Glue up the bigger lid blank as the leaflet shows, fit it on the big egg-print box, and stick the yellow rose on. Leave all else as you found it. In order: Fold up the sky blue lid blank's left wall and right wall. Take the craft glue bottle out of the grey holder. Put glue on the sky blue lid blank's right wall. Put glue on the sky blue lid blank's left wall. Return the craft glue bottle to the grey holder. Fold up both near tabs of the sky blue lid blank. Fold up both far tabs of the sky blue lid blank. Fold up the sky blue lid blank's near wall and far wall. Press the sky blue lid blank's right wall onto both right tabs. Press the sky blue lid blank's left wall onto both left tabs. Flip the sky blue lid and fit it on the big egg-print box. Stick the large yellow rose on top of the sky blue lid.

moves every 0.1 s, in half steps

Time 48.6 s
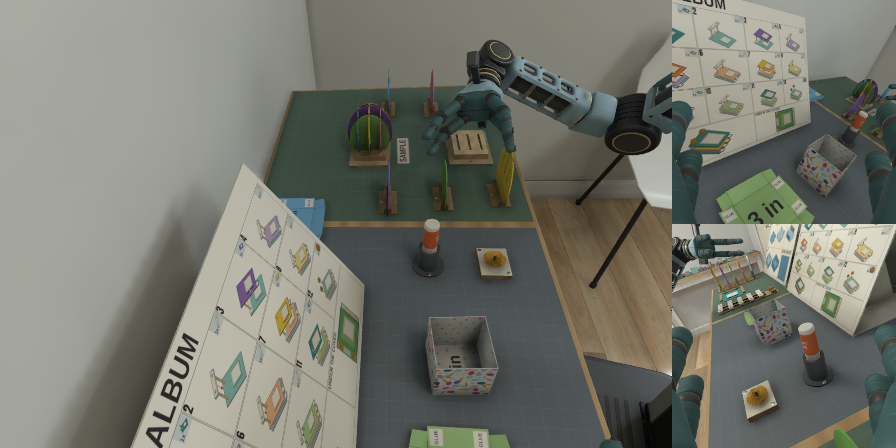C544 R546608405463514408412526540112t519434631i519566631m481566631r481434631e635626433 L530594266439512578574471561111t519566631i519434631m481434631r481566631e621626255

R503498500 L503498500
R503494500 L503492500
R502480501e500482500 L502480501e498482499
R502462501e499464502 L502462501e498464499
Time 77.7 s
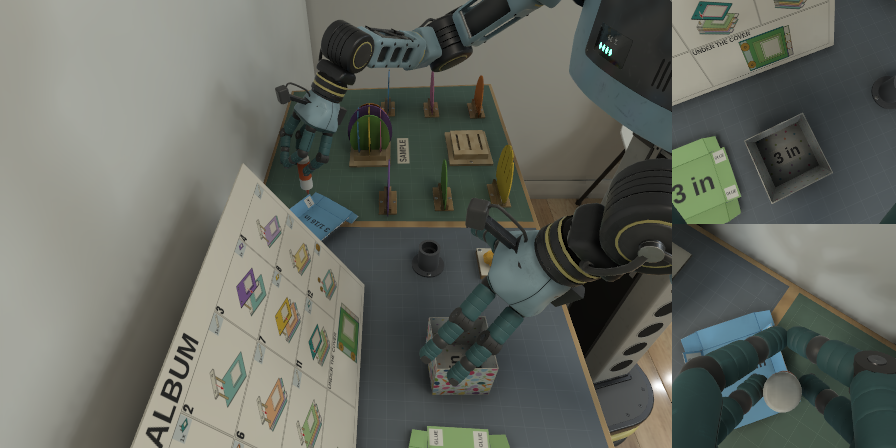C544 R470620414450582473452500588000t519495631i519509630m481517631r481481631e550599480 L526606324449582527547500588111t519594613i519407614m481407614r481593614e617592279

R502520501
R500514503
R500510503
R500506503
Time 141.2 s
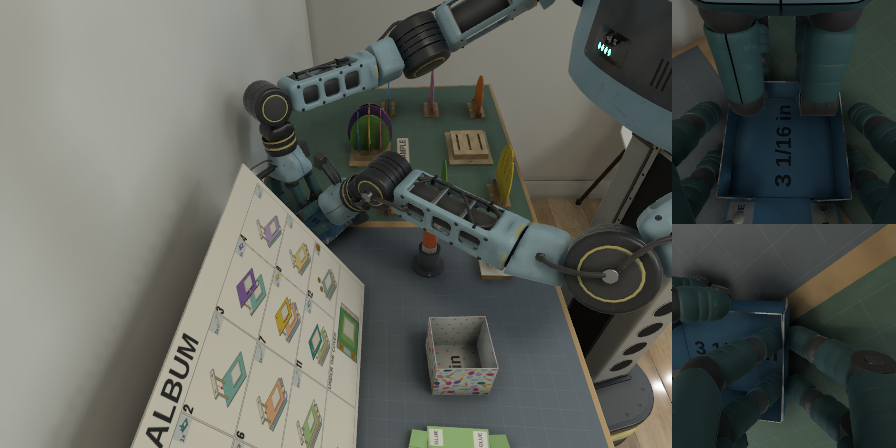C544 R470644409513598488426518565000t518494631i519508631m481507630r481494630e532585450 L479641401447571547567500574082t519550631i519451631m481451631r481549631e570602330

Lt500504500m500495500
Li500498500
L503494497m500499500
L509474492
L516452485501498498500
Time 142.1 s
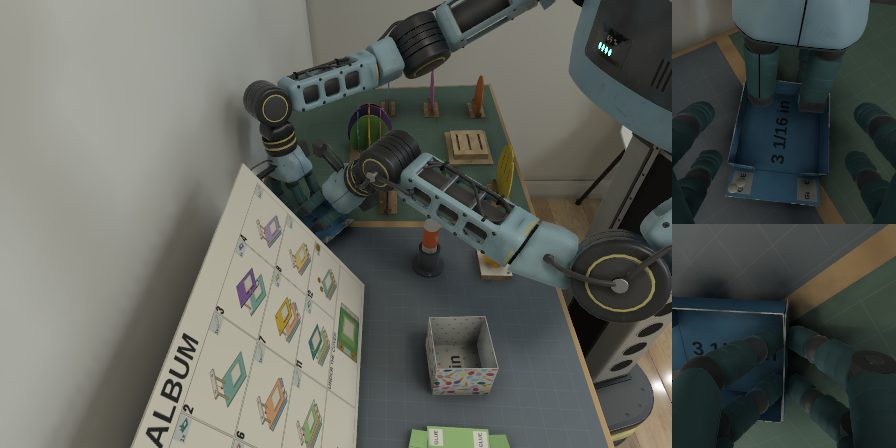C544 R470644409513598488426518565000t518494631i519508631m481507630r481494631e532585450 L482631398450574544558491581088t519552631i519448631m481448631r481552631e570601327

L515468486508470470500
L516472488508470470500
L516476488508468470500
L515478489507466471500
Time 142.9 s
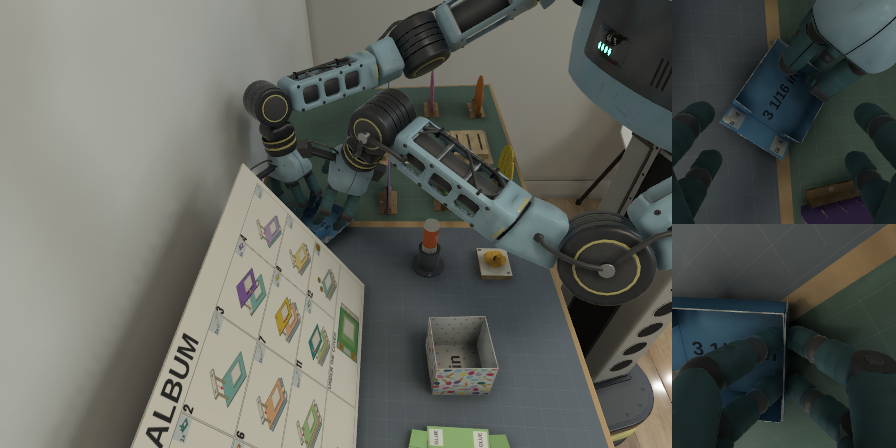C544 R470644409513598488426518565000t518494631i519508631m481507630r481494630e532585450 L487624394463587534514469594088t519552631i519448631m481448631r481552631e567599332

R509498502500504500500 L515496489502466473500
R510498501500506500500i500494498m500495498 L515500489501464474500
R511498502500508500500 L515504489500464476500
R513498503500508500500e502504515 L515506486500464476500
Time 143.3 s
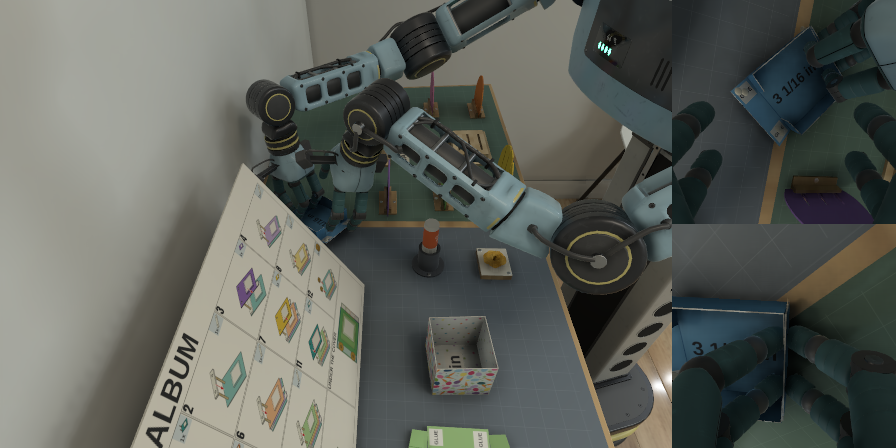C544 R471644409513598488429518568000t518495631i519508631m481507630r481494630e533587452 L490624391471592527487468594088t519552631i519448631m481448631r481552631e567598335

R514498505500510500500 L516508488500464476500
R514498502500510500500 L515512486498462477500
R513498503500508500500 L516516488497462479500e495494512
R511498502500508500500 L516520488497462482500
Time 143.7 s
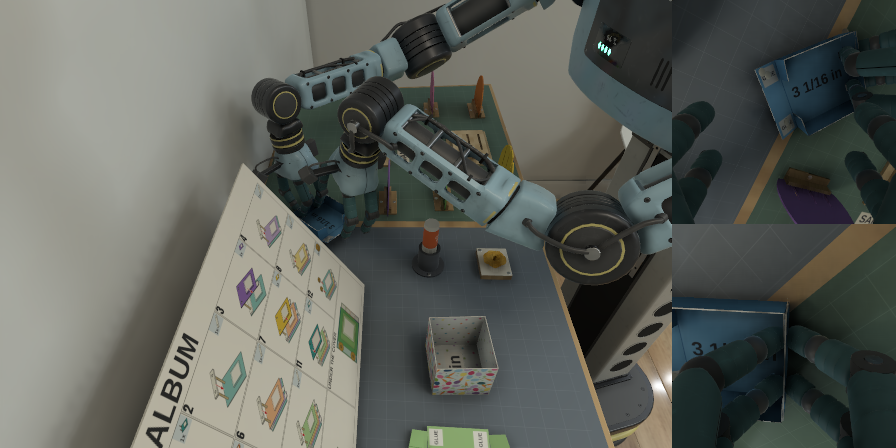C544 R473644410512598487433517572000t519495631i519508631m481507631r481494630e534588455 L492626389479595521461472588088t519552631i519448631m481448631r481552631e566597338

L513522488497464482500
R507498501500504500500 L513520488497466482500
R506498500 L511518491498470485500
L509514492496476489500
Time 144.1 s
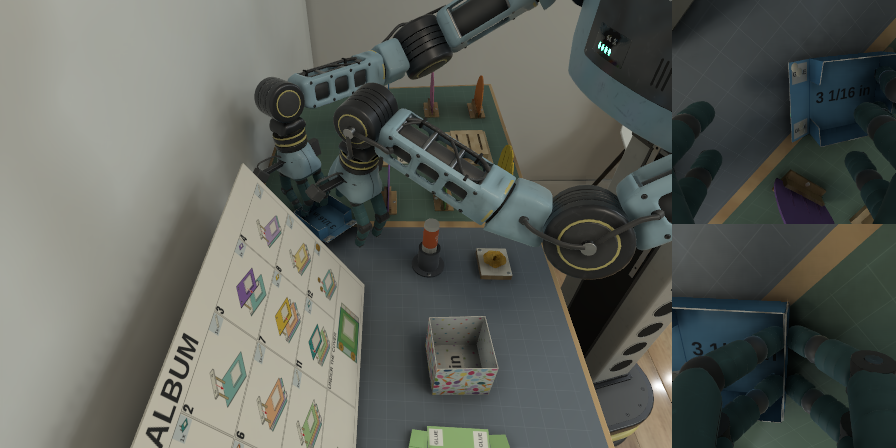C544 R474644410511598487435517574000t519495631i519508631m481507631r481494630e534589456 L495630387486598516440479577088t519552631i519448631m481448631r481552631e566597341

L508508494498486493500
hold
hold
hold
Lt500494500i500507500m500506500r500493500
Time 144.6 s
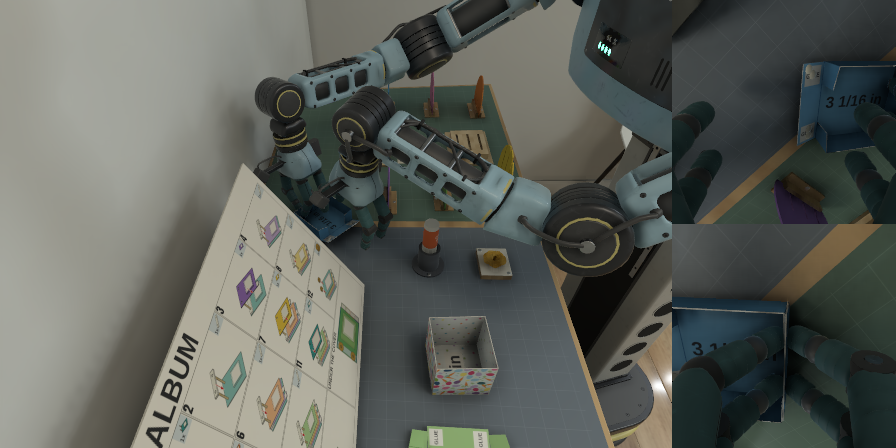C544 R474644410511598487435518574000t519495631i519508631m481507631r481494630e534589456 L495632386488598514435481574088t519552631i519448631m481448631r481552631e566597341

Lt500488500i500513500m500512500r500487500
Lt500488500r500487500
Lt500488500i500512500m500511500r500487500
Lt500488500i500512500m500512500r500488500
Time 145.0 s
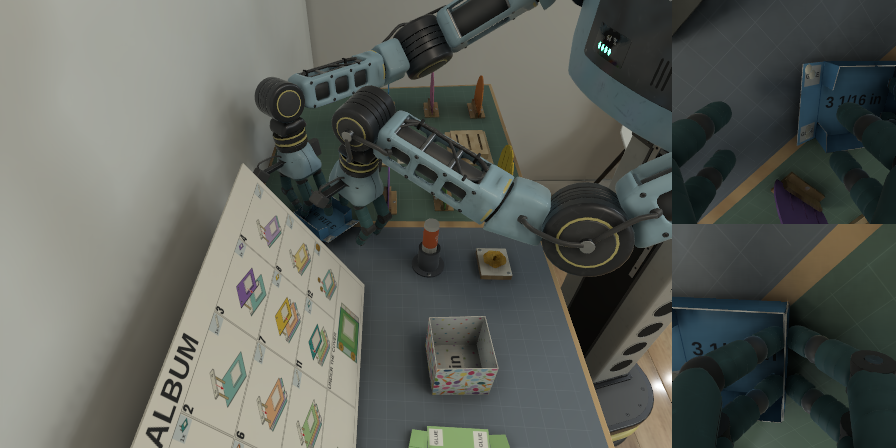C544 R474644410511598487435518574000t519495631i519508631m481507631r481494630e534589456 L495632387488598514435481574063t519540631i519460631m481459631r481539631e566597341

Lt500488500i500512500m500512500r500488500
Lt500488500i500512500m500512500r500488500
Lt500495500i500505500m500507500r500495500
Lt500495500i500505500m500505500r500495500
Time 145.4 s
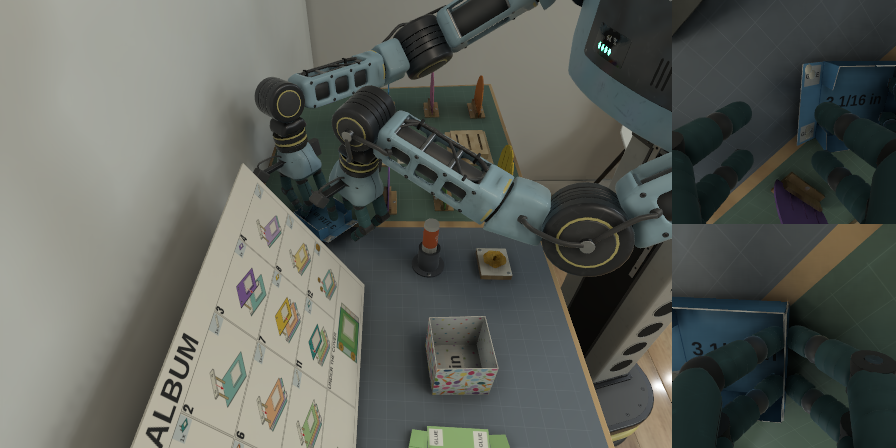C544 R474644410511598487435518574000t519495631i519508631m481507631r481494630e534589456 L495632387488598514435481574037t519526631i519473631m481472631r481527631e566597341

Lm500503499
Lt500494498i500508498m500508498r500492498
Ri500493497m500496498r500503499 Lt500498499i500503499m500504499r500498499
Lt500501500i500501500m500501500r500500501
Li500498501r500502501
L500498500
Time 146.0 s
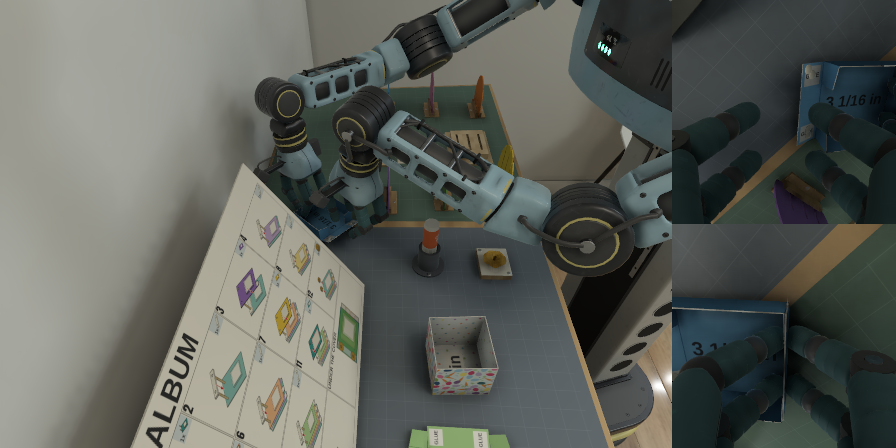C544 R474644410511598487435518574000t519495631i519508631m481508630r481494631e534589456 L495632386488598514435481574030t519523631i519477631m481477630r481523631e566597341

L493502508
L484504518502502501500
L475508529502504501500
L470512532
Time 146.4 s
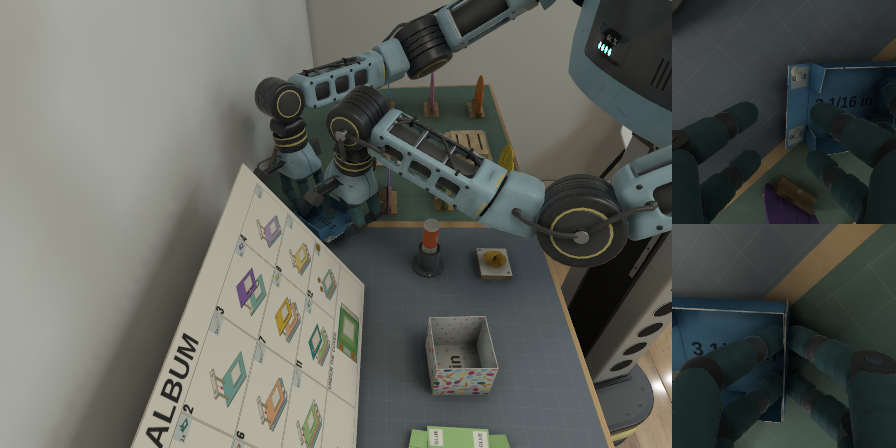C544 R474644410511598487435517574000t519495631i519508631m481508630r481494631e534589456 L492633389488598514436481574032t519524631i519476631m481476631r481524631e564595344

L478524526
L488532514
L497534503
L501528498
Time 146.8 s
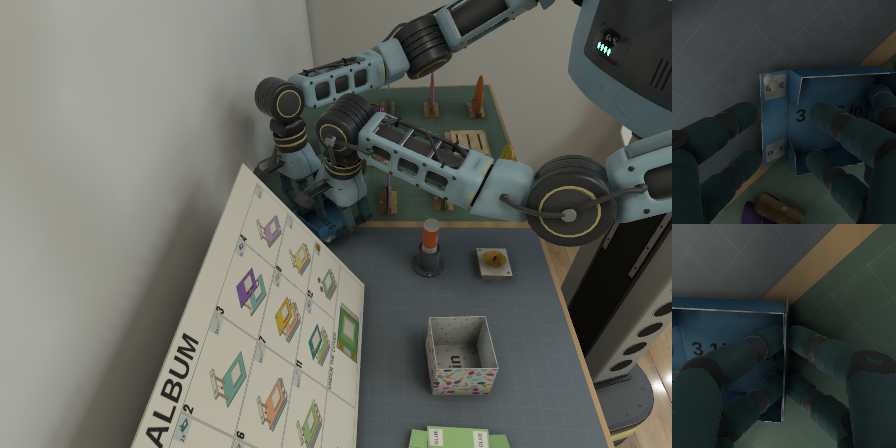C544 R474644410511598487435518574000t519495631i519508631m481508630r481494631e534589456 L489638393488598514436481575032t519524631i519476631m481476631r481524631e563591348

L504522498
L504516498
L503510500
L499504502
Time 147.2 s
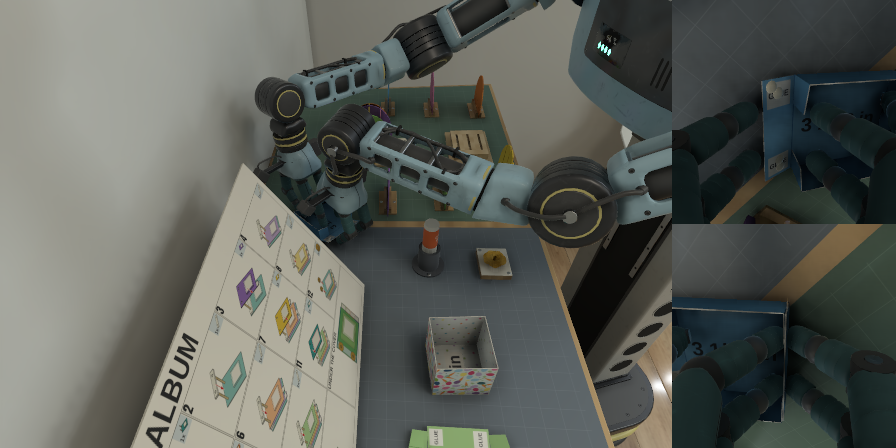C544 R474644410511598487435518574000t519495631i519508631m481508630r481494631e534589456 L489641393488598515436481575032t519524631i519476631m481476631r481524631e563592348

L499498504500502500500
L499494504
L499494504
L497492503e489484498
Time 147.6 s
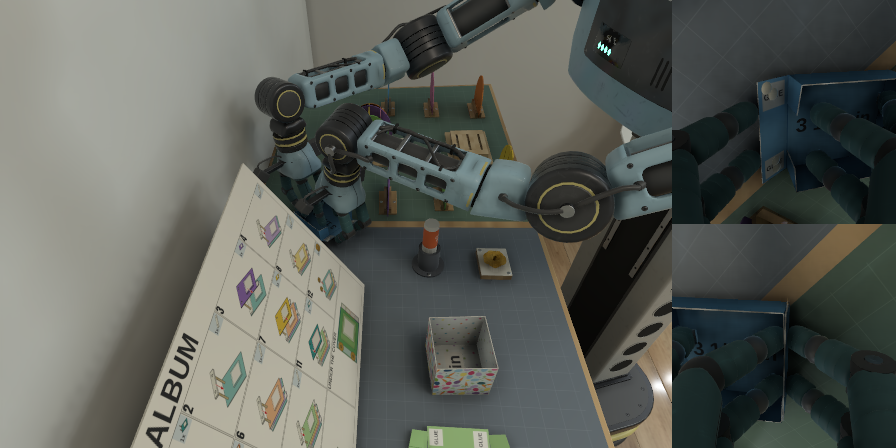C544 R474644410511598487435518574000t519495631i519508631m481508630r481494631e534589456 L488641394488598515437481575032t519524631i519476631m481476631r481524631e563591349

L499492504e488482495
L499494502e488484495
hold
hold
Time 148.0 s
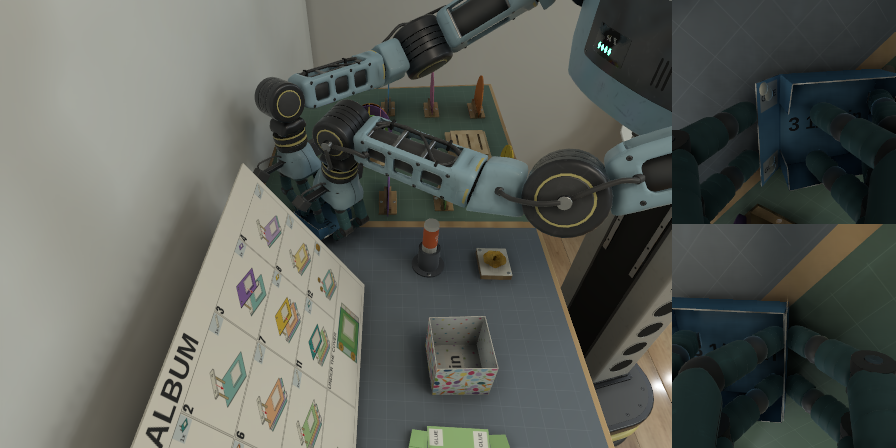C544 R474644410511598487435518574000t519495631i519508631m481508630r481494631e534589456 L487640395488598514437481575032t519524631i519476631m481476631r481524631e561589348

L503498500
hold
hold
L501500498t500495500i500505500m500504500r500495500
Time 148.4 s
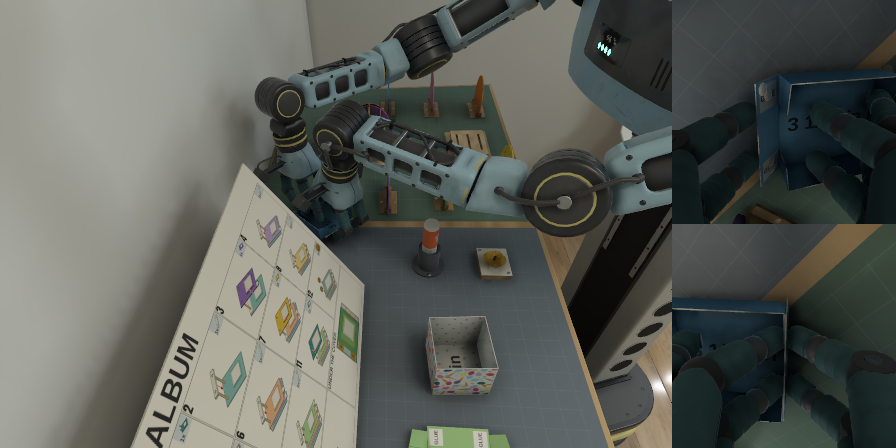C544 R474644410511598487435518574000t519495631i519508631m481508630r481494631e534589457 L487640395488598515437481575032t519524631i519476631m481476631r481524631e561588348

hold
L503502500i500505500
L503502500t500495500i500505500m500504500r500495500
L503504500t500495500i500505500m500504500r500495500
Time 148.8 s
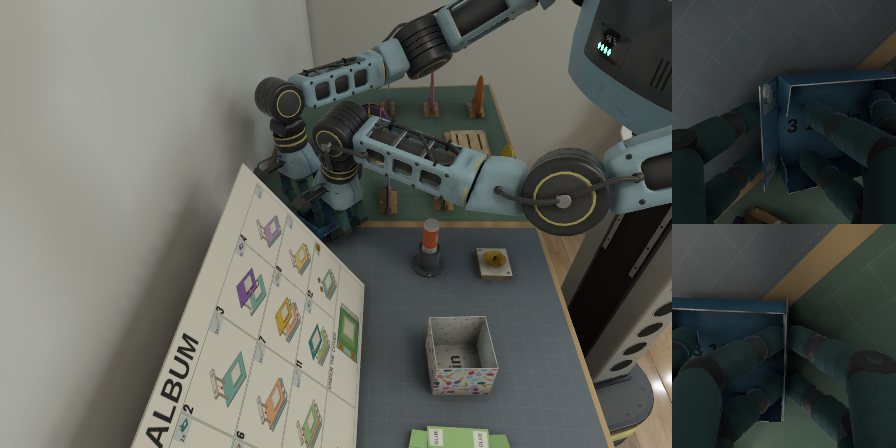C544 R474644410511598487435518574000t519495631i519508631m481508630r481494631e534589456 L487641395488598515437481575021t519519631i519481631m481480631r481519631e561588349

Li500505500m500504500r500495500
L503502500t500495500i500505500m500504500r500495500
Lt500495500i500505500m500504500r500495500
Li500505500m500504500r500495500
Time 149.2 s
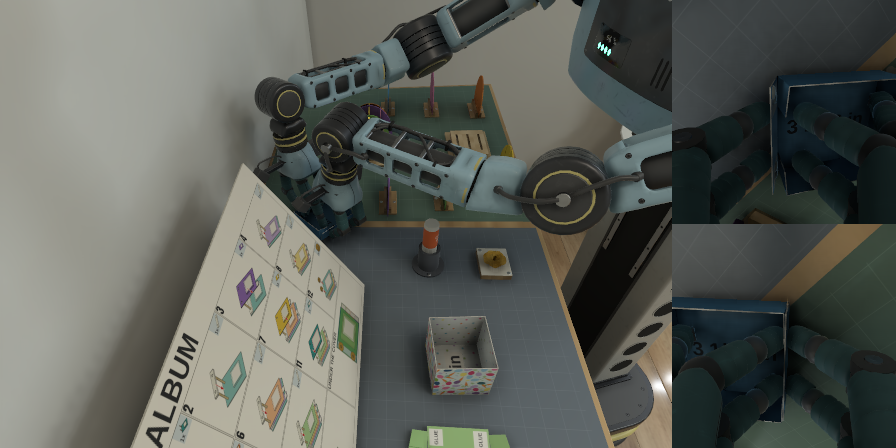C544 R474644410511598487435518574000t519495631i519508631m481508630r481494631e534589456 L487642395488598515437481575010t519513631i519486631m481484631r481513631e561588349

Lt500495500i500505500m500504500r500495500
Lt500495500i500506500m500504500r500495500
Lt500495500i500506499m500504500r500495500
L503498497t500496500i500500499m500504500r500495500
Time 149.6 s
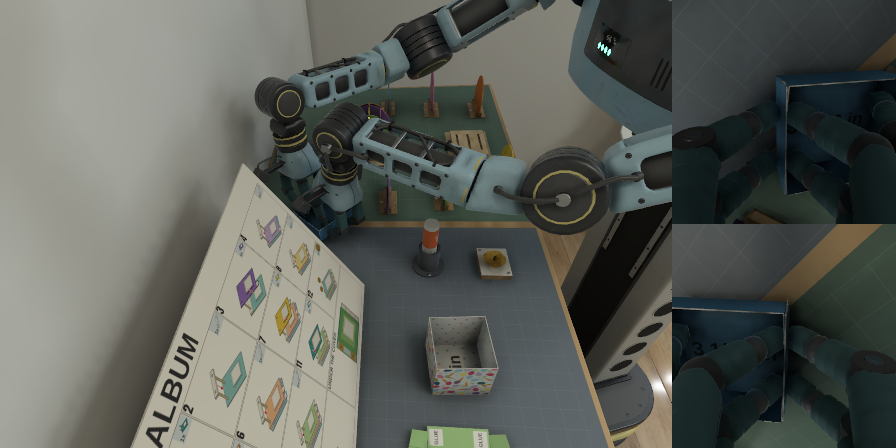C544 R474644410511598487435518574000t519495631i519508631m481508630r481494631e534589456 L487642395488598515437481575000t519507631i519491632m481489631r481507631e561588349

Lt500501500m500504500
Lt500501500m500504501r500500499
Lt500497499i500503499m500501499r500497498
Lt500494497i500508497m500506497r500492496
Lt500494498i500508498
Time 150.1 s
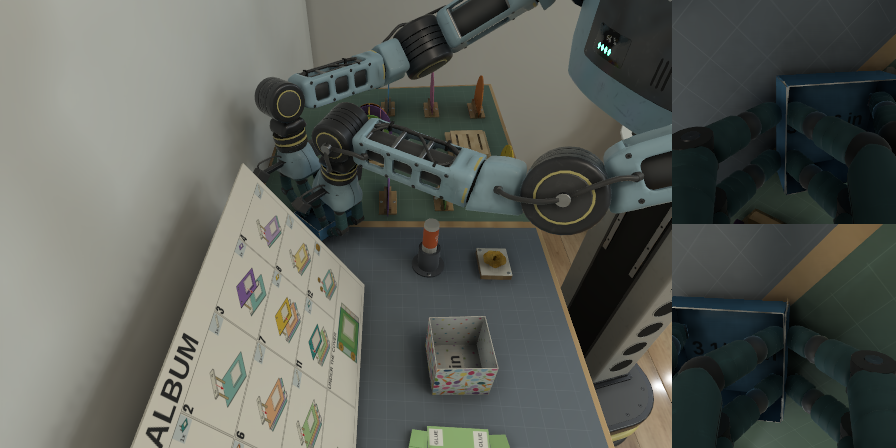C544 R474644410511598487435518574000t519495631i519508631m481507630r481493631e534589456 L487642395488598515437481575000t519506631i519492630m481491631r481506631e561588349

Li500506498
hold
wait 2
R503498500497500497500t500504498m500497499
R503498500494500495500t500501499i500498499m500499500r500501500 L504500498
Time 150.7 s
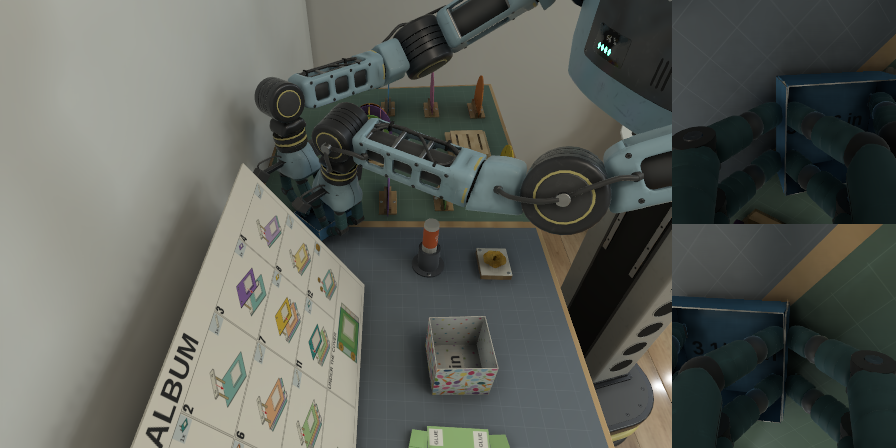C544 R474644410512598486435518574000t519495631i519508631m481507630r481493631e534589456 L487642395488598515437481575000t519506631i519492630m481492631r481505631e561588349

R501498498492500493500t500499500i500501500m500501500r500499500 L504504498
R501498498492500493500t500497500i500503500m500503500r500497500 L504508498
R503498500494500495500t500495500i500505500m500505500r500495500 L501510498
Rt500491500i500508500m500508500r500492500 L503510500
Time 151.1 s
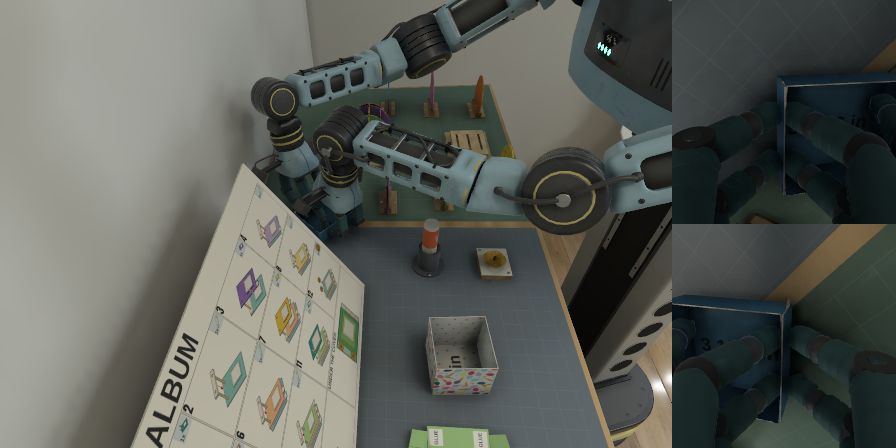C544 R474644410516597482436524573003t519491631i519511631m481510631r481491631e534588456 L487643395488598515437481575000t519506631i519492631m481491631r481505631e561588349

R503496500t500493500i500505500m500505500r500494500
Rt500496500i500502500
hold
hold
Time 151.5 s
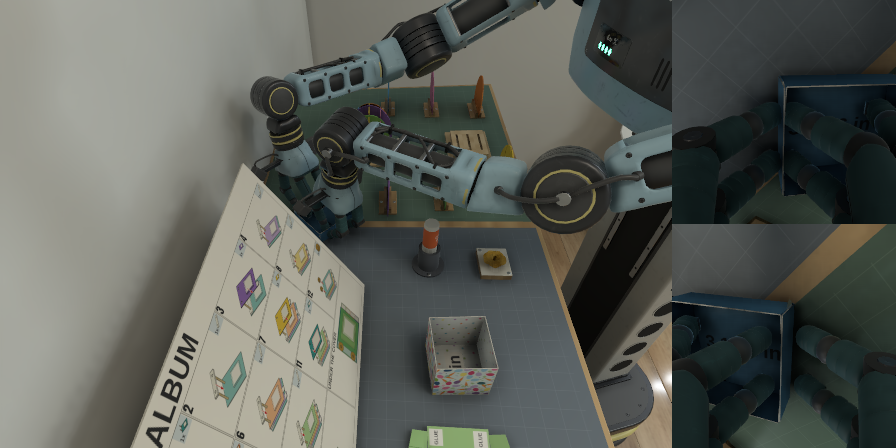C544 R474644410516597481436525573014t519485631i519515631m481515631r481485631e534588456 L487644395488598515437481575000t519505631i519492630m481491631r481505631e561588349

hold
hold
hold
Li500507497m500505498r500494498
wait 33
L503502497
hold
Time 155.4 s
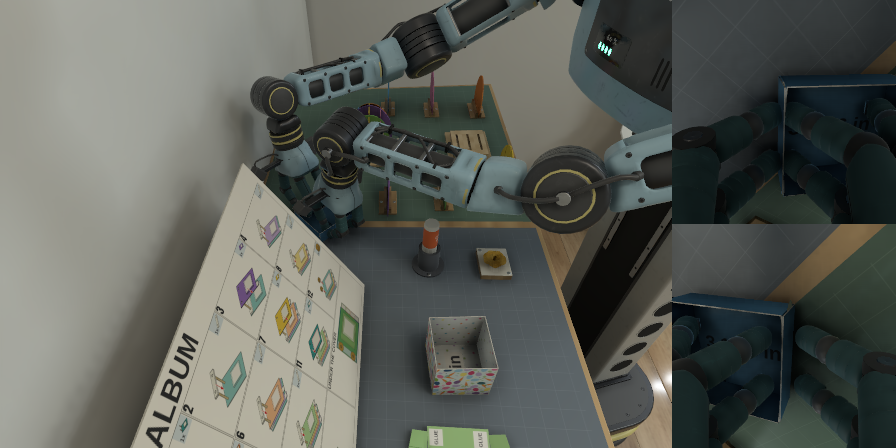C544 R474643410516597481436525573014t519485631i519515631m481515631r481485631e534588456 L487644395488598515437481575000t519506631i519492630m481491631r481505631e561588350

hold
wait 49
Lt500495497m500504498r500494497
hold
hold
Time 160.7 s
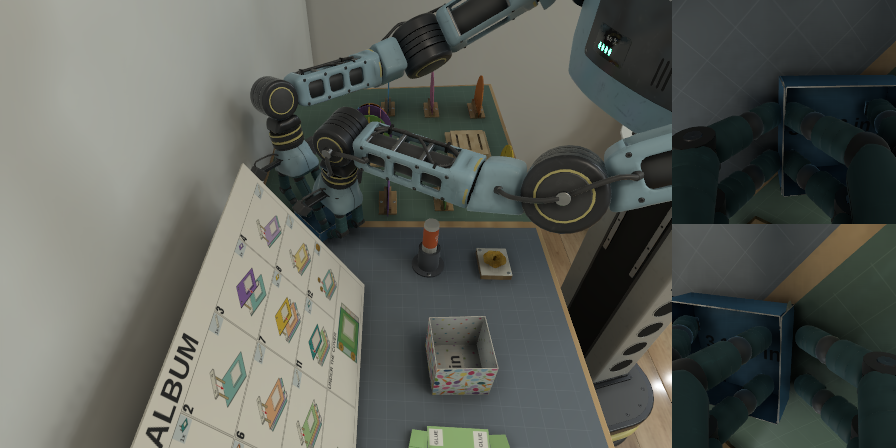C544 R474644410516597481436525573014t519485631i519515631m481515631r481485631e534588455 L487644395488598515437481575000t519505630i519492630m481491630r481504631e561588350

hold
hold
hold
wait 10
Rt500505500i500495500m500496500r500505500 Lt500497499i500506498m500504499r500496498
